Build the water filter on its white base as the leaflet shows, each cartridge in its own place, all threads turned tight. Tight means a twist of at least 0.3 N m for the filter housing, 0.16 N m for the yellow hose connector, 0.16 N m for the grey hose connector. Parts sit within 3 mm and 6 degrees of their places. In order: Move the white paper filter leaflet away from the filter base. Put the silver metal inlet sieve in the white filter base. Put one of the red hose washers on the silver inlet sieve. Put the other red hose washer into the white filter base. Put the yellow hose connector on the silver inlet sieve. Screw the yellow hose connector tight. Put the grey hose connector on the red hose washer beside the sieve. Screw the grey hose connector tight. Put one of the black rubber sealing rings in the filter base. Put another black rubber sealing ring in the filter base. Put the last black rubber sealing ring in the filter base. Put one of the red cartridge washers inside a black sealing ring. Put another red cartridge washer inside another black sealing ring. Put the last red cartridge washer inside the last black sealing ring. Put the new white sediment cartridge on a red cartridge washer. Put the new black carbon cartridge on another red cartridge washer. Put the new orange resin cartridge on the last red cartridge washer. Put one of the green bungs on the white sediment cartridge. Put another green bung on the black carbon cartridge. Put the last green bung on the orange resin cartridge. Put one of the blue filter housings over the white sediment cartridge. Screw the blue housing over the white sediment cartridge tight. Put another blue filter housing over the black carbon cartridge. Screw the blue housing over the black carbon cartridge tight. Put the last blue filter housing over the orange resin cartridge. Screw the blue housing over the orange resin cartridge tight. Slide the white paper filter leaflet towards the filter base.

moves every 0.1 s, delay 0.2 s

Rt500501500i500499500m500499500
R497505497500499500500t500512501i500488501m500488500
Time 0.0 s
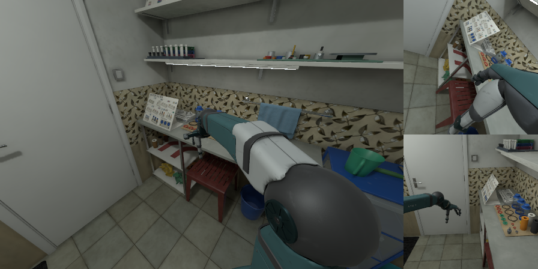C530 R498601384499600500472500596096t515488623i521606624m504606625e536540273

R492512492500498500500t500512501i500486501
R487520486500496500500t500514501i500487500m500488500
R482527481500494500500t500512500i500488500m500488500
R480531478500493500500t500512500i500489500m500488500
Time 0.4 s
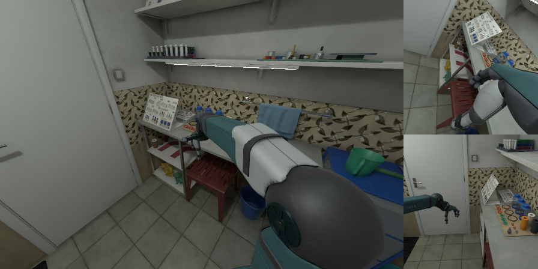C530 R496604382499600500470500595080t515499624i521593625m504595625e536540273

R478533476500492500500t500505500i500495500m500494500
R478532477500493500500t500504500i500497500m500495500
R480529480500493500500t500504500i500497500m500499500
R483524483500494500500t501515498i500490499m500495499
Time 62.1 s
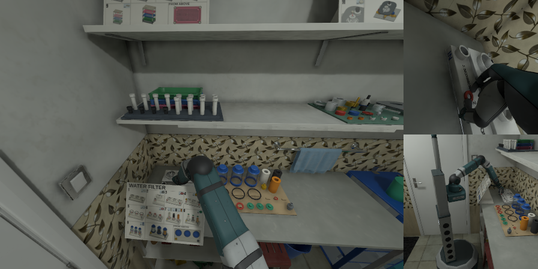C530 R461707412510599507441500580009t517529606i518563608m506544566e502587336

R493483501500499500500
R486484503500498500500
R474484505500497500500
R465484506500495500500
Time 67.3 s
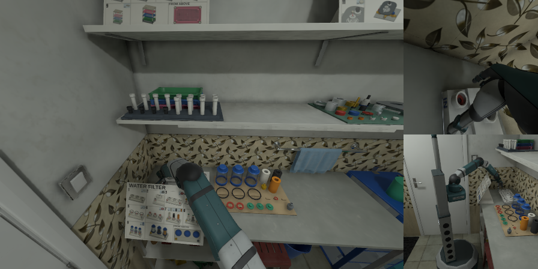C530 R435697416509599508432500573070t517489623i515605624m506543574e493593334

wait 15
R505491499t500506501i500488502
R512483499500502500500t500511501i500482502
R525482498500504500500t500515501i500484501
R536486496500505500500t500513500i500488500
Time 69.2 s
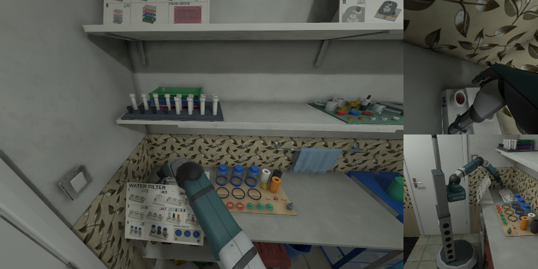C530 R436694416509599508432500573064t515492624i515598625m506543574e494592333

R546490495499507500500t500512500i500489500
R551493495499508500500t500513500i500488500
R554495495499508500500t500512500i500488500
R555497495499509500500t500511500i500495500
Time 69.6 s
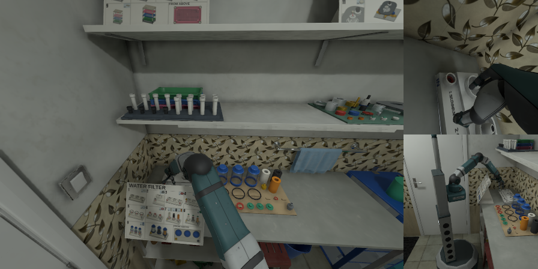C530 R453689414509599507439500579038t516508624i515580626m506543574e501581331

R555498495499509500500t500509500i500495500
R555498495499510500500t500501500i500495499
R555498495499510501500t501511497i502483496m500500498
R556498495499511501500t500503499i500497499m500500501
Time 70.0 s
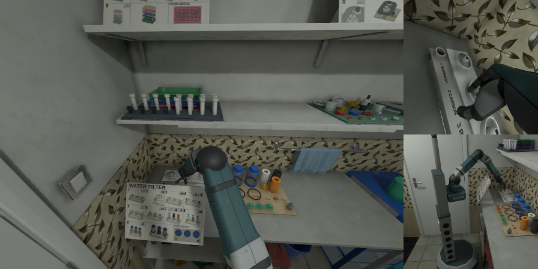C530 R475688411509599505450500586021t515521625i515571626m506543574e511572329

R556498494499511501500t501514497i501490497m500500498
R556498494500511501500t499498501i498508502m500500501
R555499494500511501500i499507502
R555499494499512501500
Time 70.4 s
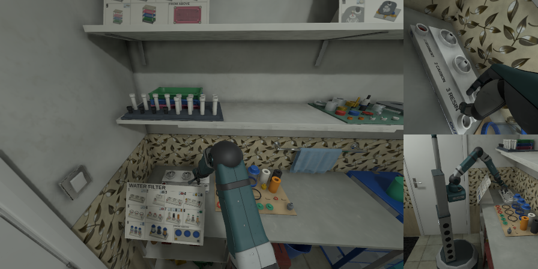C530 R499687408507600503465500594006t516530622i517560623m506543573e521566328

R556500494499512501500
R557499494500512501500
R556499493500513501500
R556499493499513501500
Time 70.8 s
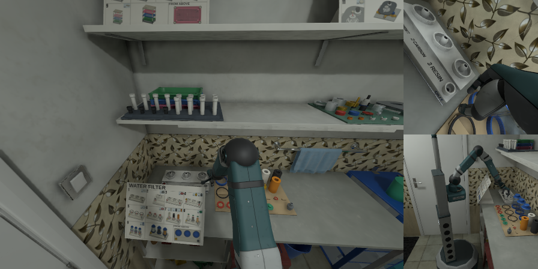C530 R522686406506600502483499599016t515525624i515569625m506543574e531563326

R557499493499513501500
R557500493500513501500
R556500493500513501500
R556499492500513501500
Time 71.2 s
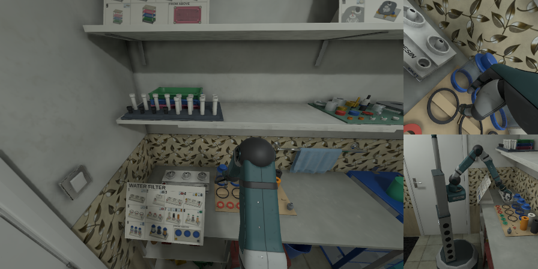C530 R545686403504600500503500600016t515525624i515569625m506543574e541561324

R557499492500513500500
R556500492500513500500
R556500492500513500500
R556501492500512500500
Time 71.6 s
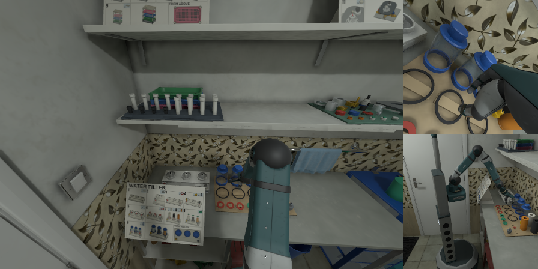C530 R569686400502600499522500597016t515525624i515569625m506543574e550561323

R556501491500512500500
R556501492501512500500
R556501492501512500500
R556502492500511500500
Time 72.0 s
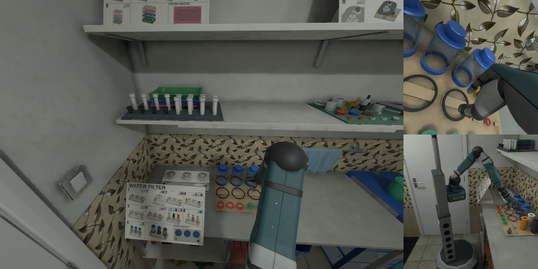C530 R592686397501600499540500592016t515525624i515569625m506543574e560563321

R555503492500510500500
R552506493500510500500
R544509494500508500500
R535512495500506500500
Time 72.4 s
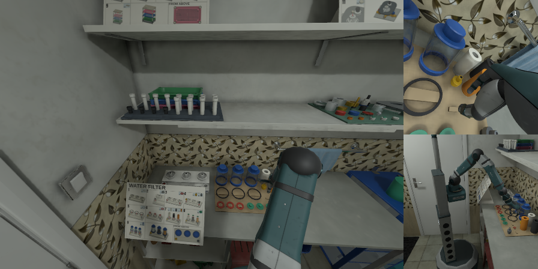C530 R615687394500600500555500584016t515525624i515569625m506543574e570566320

R522514496
R512514498501502499500
R505509499
hold
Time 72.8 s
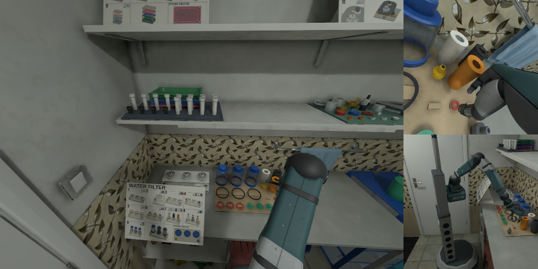C530 R627693392499600500561501579016t515525624i515569625m506543574e578573322

hold
hold
R501511499
R501522499
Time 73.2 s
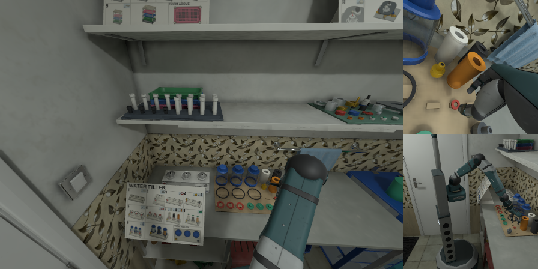C530 R628695392500600500561500579016t515525624i515569625m506543574e579574322

R501525500
R501521500
R500516500500500500500
R500511500
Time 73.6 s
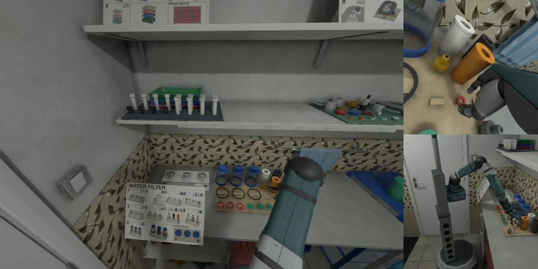C530 R629703392500600500561500579016t515525624i515569625m506543574e581579325

R500506500
hold
hold
Rt500504500i500495500
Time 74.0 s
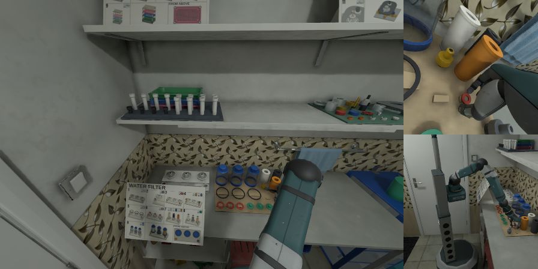C530 R629707392500600500561500579016t515525624i515569625m506543574e583583327

hold
Rt500504500i500495500
Rt500504500i500495500
Rt500499500i500499500
Rt500503499i500495498m500500499
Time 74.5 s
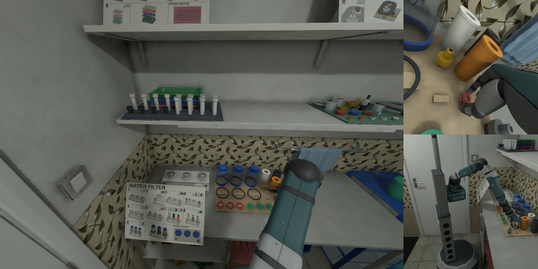C530 R629707392500600500561500579011t515528624i516564626m506543574e583583327

Rt501506499i501494498m500500497
Rt501507498i501494498
Rm500500497
Rm500500497
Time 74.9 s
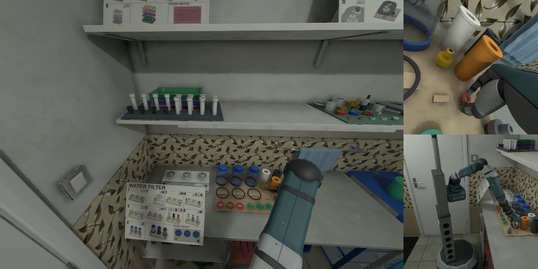C530 R629707392500600500561500579010t515528624i516563625m506544572e583583326

Rt500506499m500500497
R500498500m500500497
R499491500
R498483499m500500497
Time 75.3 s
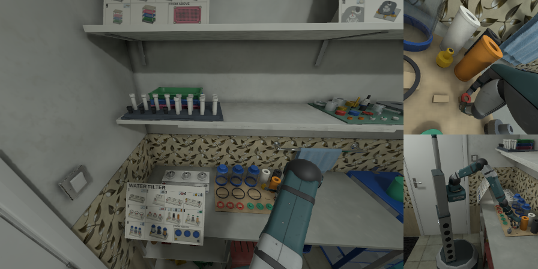C530 R629707392500600500561500579010t515529624i516563625m506544569e583583327

R492479498500499500500
R484478498500498500500
R471481498500496500500
R460485498500494500500
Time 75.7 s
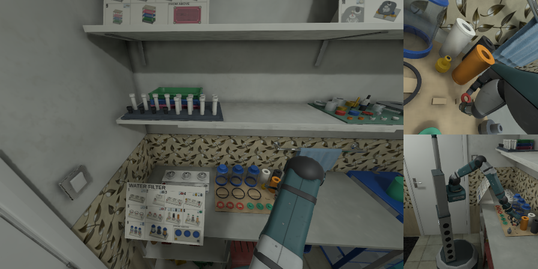C530 R626700392500600500561500579010t515529624i516563625m507544566e580578324

R453488500500492500500
R449489504500491500500
R448491508499490500500
R448492511499490501500
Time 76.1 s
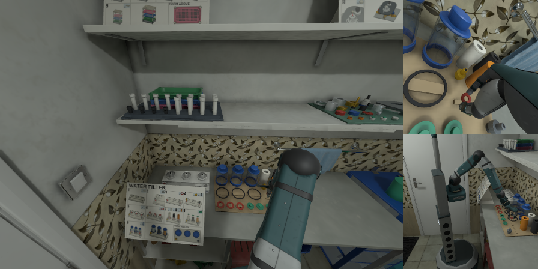C530 R612694391501600501554499584010t515529624i516563625m507544565e572569322

R447492512500490501500
R447493511500489501500
R447493511500489500500
R446494511500489501500
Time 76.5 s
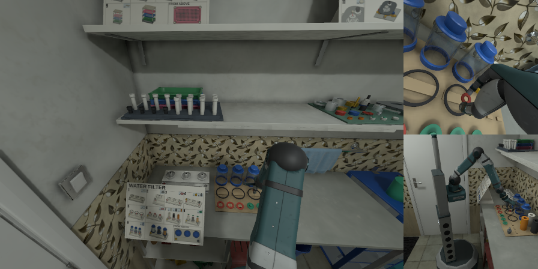C530 R590690394500600500541499591010t515529624i516563625m507544565e562564322

R446494511500489501500
R446493511500489500500
R446494511500489500500
R446494511500489501500
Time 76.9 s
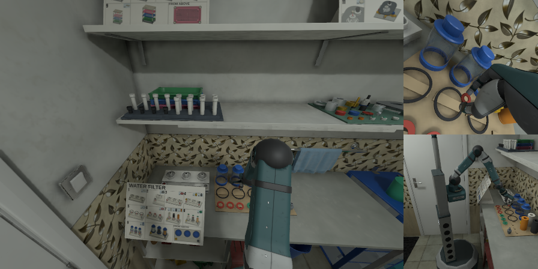C530 R565687399500600500523500597010t515529624i516563625m507544565e552561323

R446495511500489501500
R446495512500489500500
R446496512500489500500
R447498512500490501500
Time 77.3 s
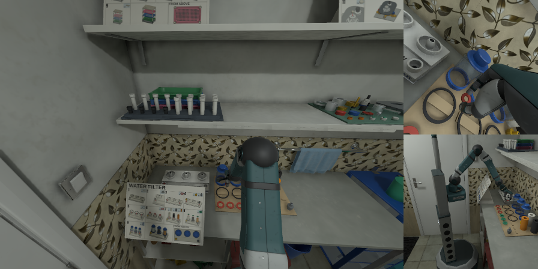C530 R542685404500600500506500600010t515529624i516563625m507544565e542560323

R450500512500491501500
R454502511500491500500
R462506509500493500500
R471510506500495500500
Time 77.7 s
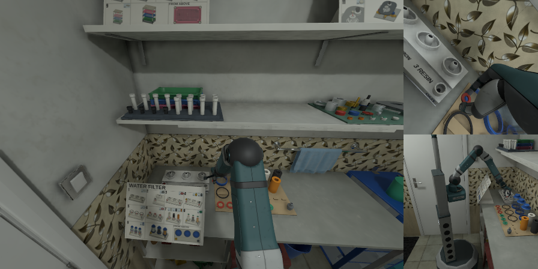C530 R521684409500600500491500600010t515529624i516563625m507544565e533562325

R482513504
R491514502500499500500
R496509501
R498503500501500500500
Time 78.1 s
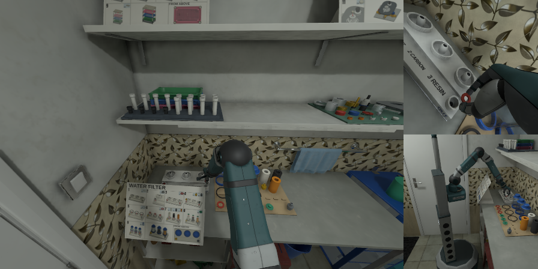C530 R511689411500600500484500599010t515529624i516563625m507544565e528566329

hold
R500500499500500500500
R500501500
R500507500
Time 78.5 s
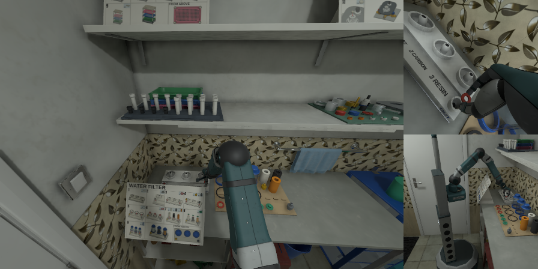C530 R510690412500600500484500599010t515529624i516563625m507544565e527568331

R500513500
R500514500
R500512500
R500509500
